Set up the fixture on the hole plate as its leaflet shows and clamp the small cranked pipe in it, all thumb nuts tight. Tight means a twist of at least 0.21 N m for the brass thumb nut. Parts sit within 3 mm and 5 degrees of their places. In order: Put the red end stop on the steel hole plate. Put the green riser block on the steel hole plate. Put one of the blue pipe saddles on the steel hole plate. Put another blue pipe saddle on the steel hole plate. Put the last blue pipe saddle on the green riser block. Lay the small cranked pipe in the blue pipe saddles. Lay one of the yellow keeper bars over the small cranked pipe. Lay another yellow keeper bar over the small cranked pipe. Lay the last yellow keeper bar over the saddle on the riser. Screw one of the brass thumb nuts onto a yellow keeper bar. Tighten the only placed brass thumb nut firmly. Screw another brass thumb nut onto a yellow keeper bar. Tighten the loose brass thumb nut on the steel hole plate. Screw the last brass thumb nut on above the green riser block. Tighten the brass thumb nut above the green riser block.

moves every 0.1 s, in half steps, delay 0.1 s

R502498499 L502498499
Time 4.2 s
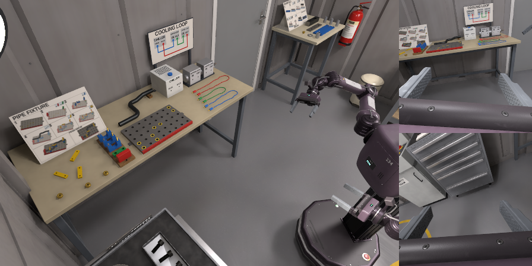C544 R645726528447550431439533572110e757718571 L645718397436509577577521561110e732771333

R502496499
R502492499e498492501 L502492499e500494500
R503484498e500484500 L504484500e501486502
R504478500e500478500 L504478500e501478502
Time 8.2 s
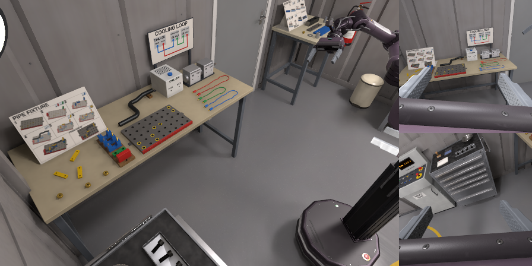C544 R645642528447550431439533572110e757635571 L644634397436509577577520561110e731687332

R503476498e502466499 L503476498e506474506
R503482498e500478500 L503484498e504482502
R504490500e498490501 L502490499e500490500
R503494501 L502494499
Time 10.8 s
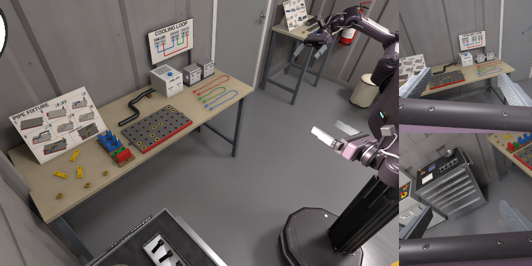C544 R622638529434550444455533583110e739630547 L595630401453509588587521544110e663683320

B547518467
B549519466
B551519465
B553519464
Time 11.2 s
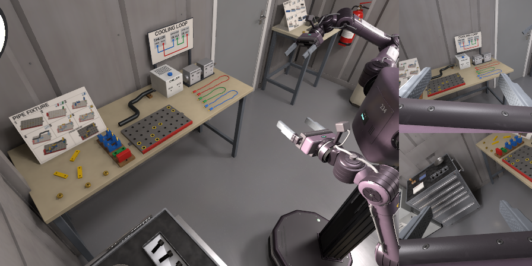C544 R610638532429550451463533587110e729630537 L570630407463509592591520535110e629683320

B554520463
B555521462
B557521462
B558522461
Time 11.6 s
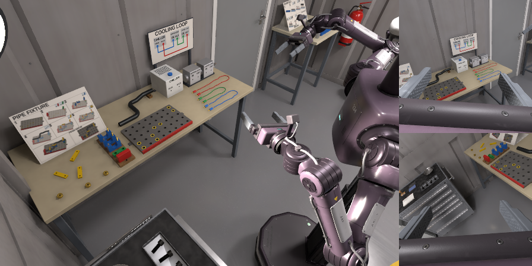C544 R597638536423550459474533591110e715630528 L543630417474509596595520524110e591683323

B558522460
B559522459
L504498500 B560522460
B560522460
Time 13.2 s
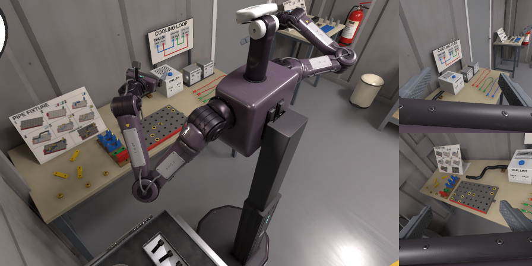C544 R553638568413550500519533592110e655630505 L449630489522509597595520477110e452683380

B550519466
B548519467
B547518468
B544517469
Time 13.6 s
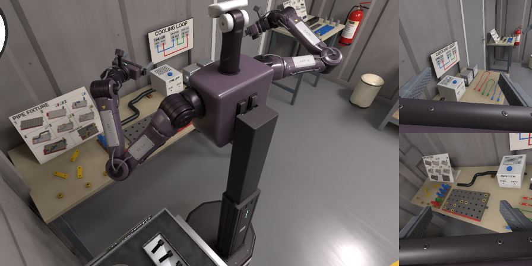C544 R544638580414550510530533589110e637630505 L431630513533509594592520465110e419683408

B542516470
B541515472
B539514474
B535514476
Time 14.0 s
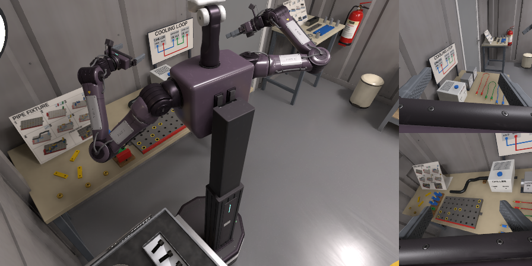C544 R539638588415550518538533586110e625630506 L421630532542509590588520457110e399683428

B532513478
B530512479
B528511481
B525510483
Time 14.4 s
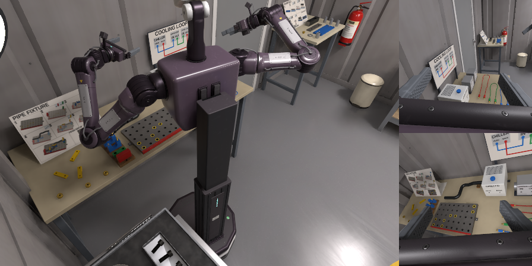C544 R536638595417550524544533583110e616630507 L414630548548509587585520451110e385683444

B522509485
B519507487
B516506489
B513505491
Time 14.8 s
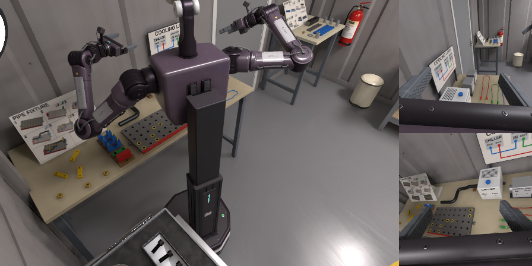C544 R533638601418550528548533581110e610630508 L409630558552509585583520448110e377683455

B510504493
B507503495
B504502497
hold
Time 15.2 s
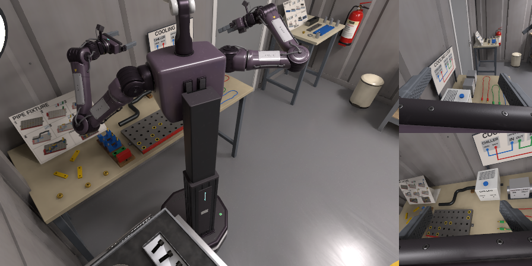C544 R533638603418550529549533580110e608630508 L408630563553509584582520446110e374683460

hold
hold
L502500499
L500506504497498499500e497496495
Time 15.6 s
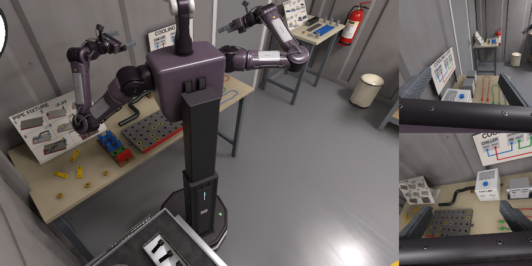C544 R533638602418550529549533580110e608630509 L408630563553509584582521446110e374683460

L503516512496498498500e496490486
L509530518493496497500e492486477
L512542523491494496500e491482470
L514554526490492495500e490474466
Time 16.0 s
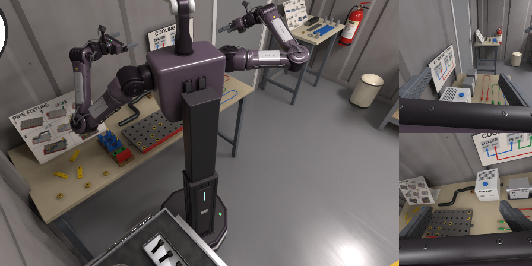C544 R533638603418550529549533580110e608630509 L409634566552512585583517447110e373681457

L517570530486490493500e489466460
L519586526482488490500e486460456
L519604519480484487500e486452456
L518620510476480485500e485446458
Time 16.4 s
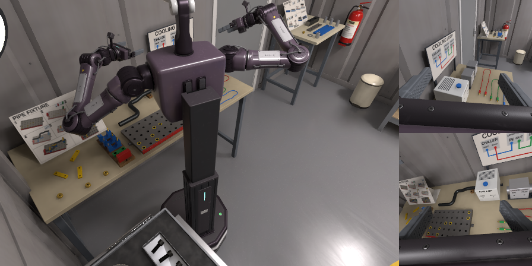C544 R533638603418550529549533580110e608630509 L413650573546519587587507452110e370673448

L515632493472478482500e483438463
L509646473468474480500e484432468
L501654454465468479500e484430475
L492656432462464482500e483426485
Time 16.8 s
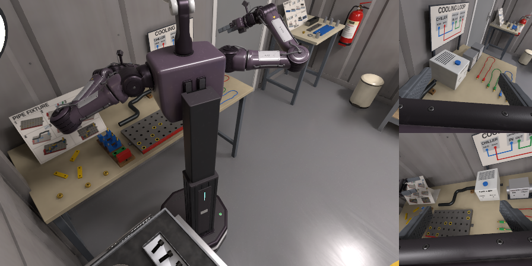C544 R533638603418550529549533580110e608630509 L416684571533535588594483472110e366656438

L483654406459460484500e483424492
L473646384458458486500e485424502
L463630367457456492500e487432513
L455614355457454496500e489438516
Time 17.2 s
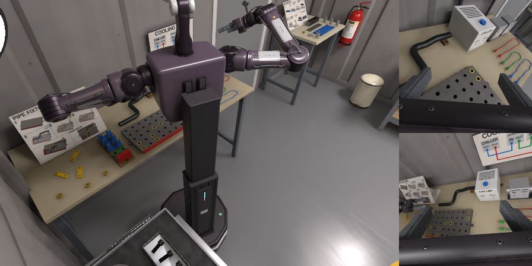C544 R533638603418550529549533580110e608630509 L413714553515556582595469504110e363643438

L452592348460456500500e491444523
L449572345461458506500
L447552351463462509500
L451532365468468509500
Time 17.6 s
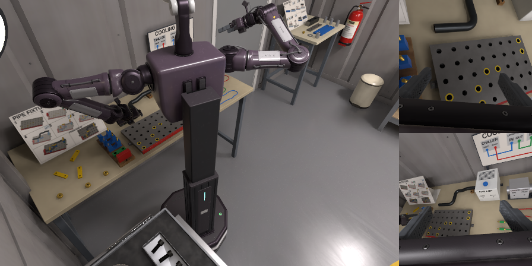C544 R533638602418550529549533580110e608630509 L400737515487581557585480549110e360627445

L456518383473472510500
L463508405480478510500
L472502430485484510500e496488519
L485498458490490506500
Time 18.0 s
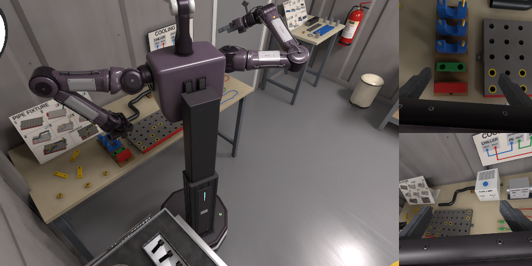C544 R533638603418550529549533580110e608630509 L392740492473588538575495565110e360622449

L493498481
hold
hold
L502504499500500500490
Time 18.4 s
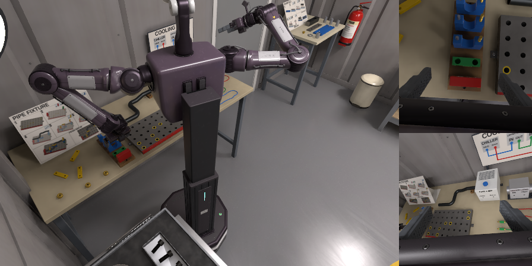C544 R533638603418550529549533580110e608630509 L389740487469589533573500569110e360621451

L503522498
L505544497
L507568496500498500500
L510586496
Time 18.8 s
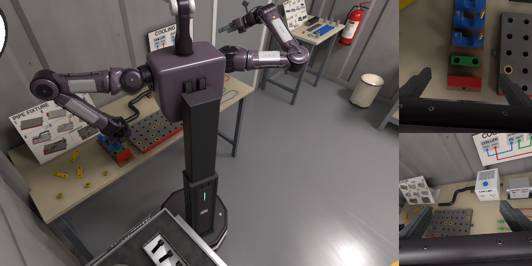C544 R533638603418550529549534580110e608630509 L390747487469589533572500569101e361633442

L510588496
L507578496
L503554498
L503532501
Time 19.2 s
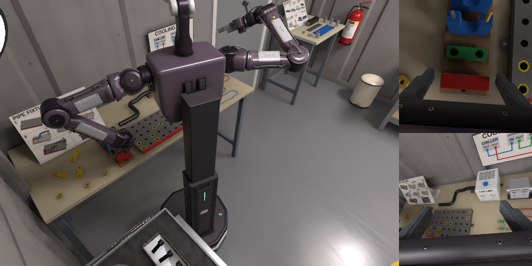C544 R533638602419550529549533580110e608630509 L391764486468589532572500569100e367648431

L502522499
L501518497
L499510498
hold
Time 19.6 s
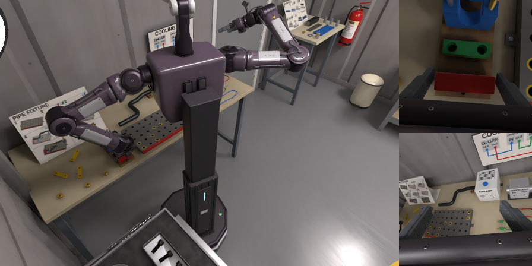C544 R533638603418550529549533580110e608630509 L392770486468589532572500569100e370654429

hold
L502498499500500500471
hold
hold
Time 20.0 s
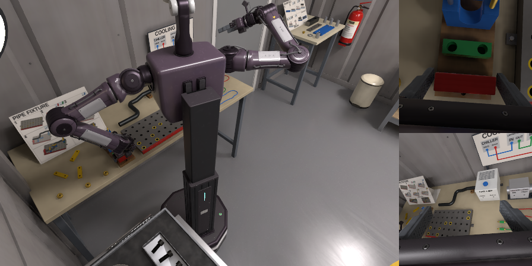C544 R533638603418550529549533580110e608630509 L392770486468589532572500569098e370654429

hold
hold
hold
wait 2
L499480498
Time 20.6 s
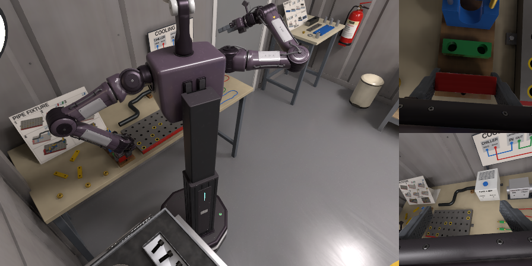C544 R533638602418550529549533580110e608630509 L392770486468589532572500569080e370654429

L500462500502502499500
L506464506500514500500
L511472510500530500500
L515476516500536500500
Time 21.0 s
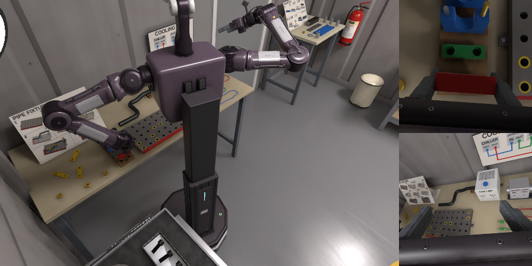C544 R533638603419550529549533580110e608630509 L393763488473589536580500560080e366646433

L517482520500536500500
L518486521501536502500
L521488522500536500500
L520490523500536500500
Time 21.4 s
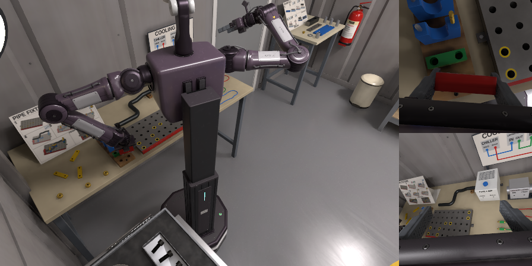C544 R533638603419550529549533580110e608630509 L397761493484589542593500536080e364642436

L520492523502536499500
L520492520502538499500
L522492519500538500500
L523494521500536500500
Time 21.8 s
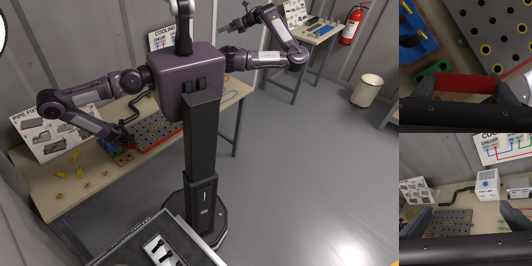C544 R533638603419550529549533580110e608630509 L401759497495589545599500511080e363639437

L523494521500536500500
L522496519500536500500
L522496519500536500500
L520498520500536500500
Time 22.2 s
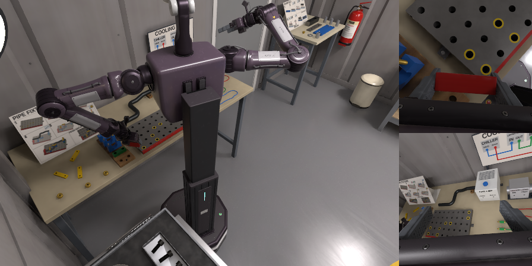C544 R533638603419550529549533580110e608630509 L406759503509589544598500479080e363639438

L520500520500536500500
L522502519502536499500
L522502517502536499500
L521506518500536500500
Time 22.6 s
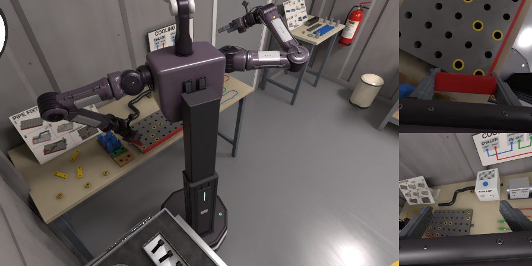C544 R533638603419550529549533580110e608630509 L410760507520589541590500456080e364642437

L520510516500536500500
L515514509500536500500
L512516504500534500500
L506510501500520500500
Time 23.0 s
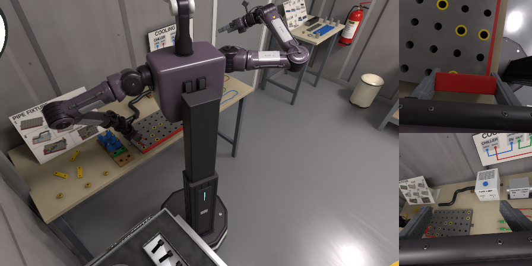C544 R533638603419550529549533580110e608630509 L415763511532589532571500430080e366654435

hold
L501498497
hold
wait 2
L501502497
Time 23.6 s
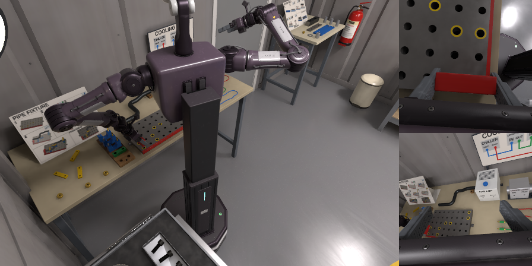C544 R533638602418550529549533580110e608630509 L415764511533589531570500428080e367655435

L500506496
L500508496
L501512497500502500500
L499514498
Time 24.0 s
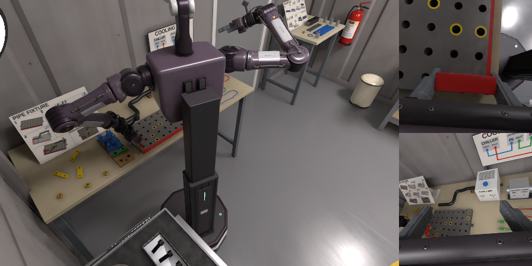C544 R533638603418550529549533580110e608630509 L415766510533589531569500428080e368657435

L499514498
L499512498
L501508497
hold
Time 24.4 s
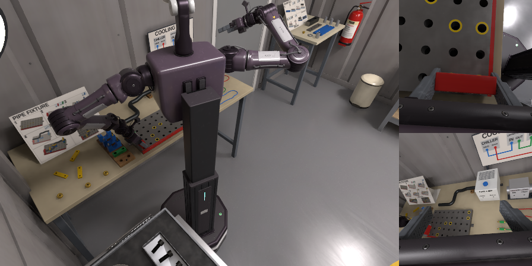C544 R533638603419550529549533580110e608630509 L415769510533589531569500428080e369659435

hold
hold
L499502498500500500520
hold
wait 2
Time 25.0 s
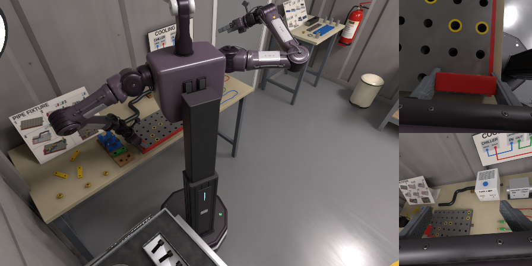C544 R533638602418550529549533580110e608630509 L415769510533589531569500428082e369659435

hold
L501498497
L501494497
L501478497
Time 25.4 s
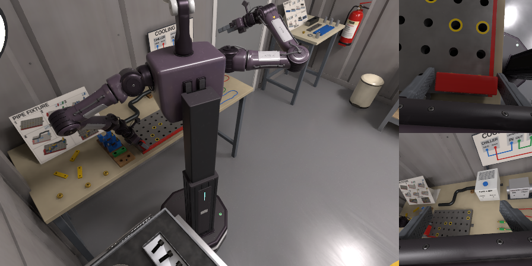C544 R533638603419550529549533580110e608630509 L415770510533589531569500428100e369660435

L500460500
L499438506
L494420513
L483422532
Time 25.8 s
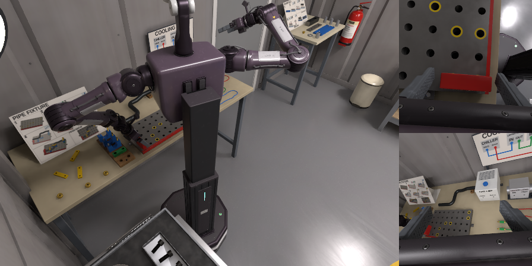C544 R533638602418550529549533580110e608630509 L414759512533589531569500428100e364648437

L474432552
L467442564
L464450570
L463460571
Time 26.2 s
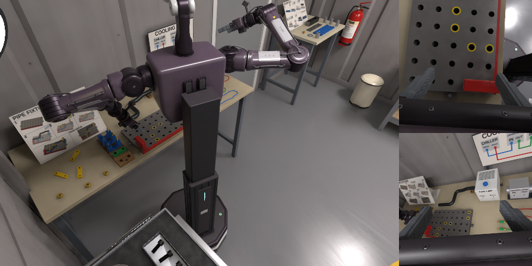C544 R533638603418550529549533580110e608630509 L408744524533589531569500428100e364650440

L466466569
L473476555
L482484538
L490492518
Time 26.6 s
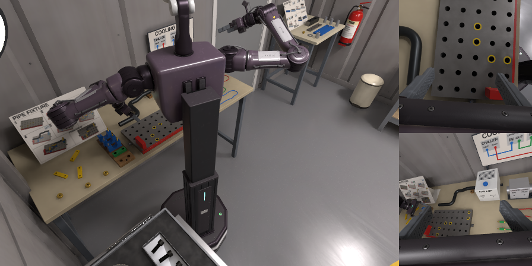C544 R533638603419550529549533580110e608630509 L402738537533589531569500428100e365660444

hold
hold
hold
hold
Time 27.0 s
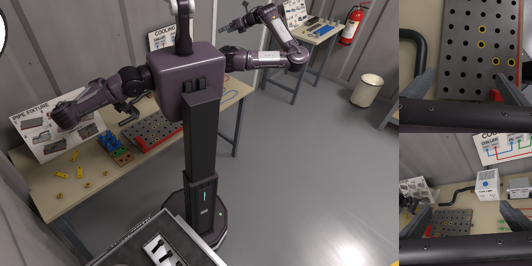C544 R533638602418550529549533580110e608630509 L401737540533589531569500428100e365662446

hold
hold
L498498497
hold
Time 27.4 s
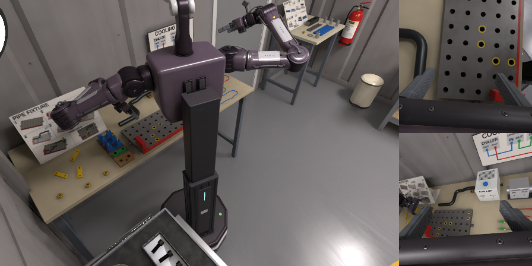C544 R533638603418550529549533580110e608630509 L400737540533589531569500428100e365662446

hold
hold
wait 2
L502502499500498500500
L504506500503494501500
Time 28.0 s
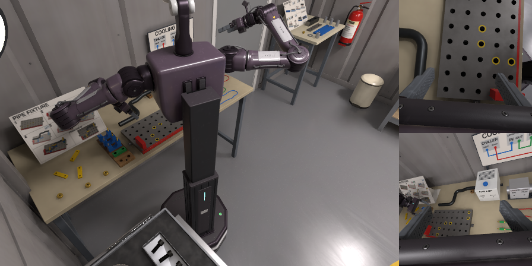C544 R533638603418550529549533580110e608630509 L400737539533589531569500428100e365662446

L506510501504492500500
L507514500506488501500e498488494
L509518499506484501500e496480493
L510518496507480500500e496478490
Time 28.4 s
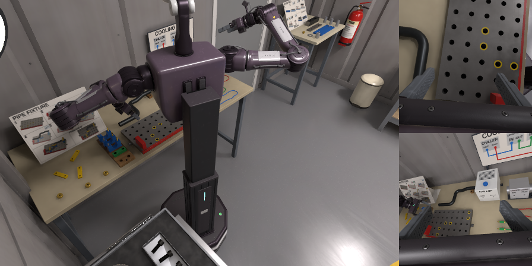C544 R533638603418550529549533580110e608630509 L402740540529588536575502434100e365659444

L512518492507476500500e497476488
L511518488506472498500e496474486
L508516483508468497500e496470486
L507514477510466496500e498468485
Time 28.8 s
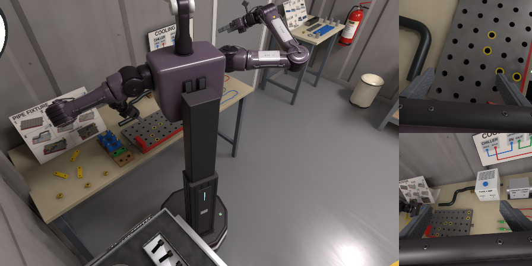C544 R533638603418550529549533580110e608630509 L404744539522586546586505450100e364653442

L502510470508462495500e497464488
L495506463506456494500e496462490
L489502457506454494500
L482498450506452494500
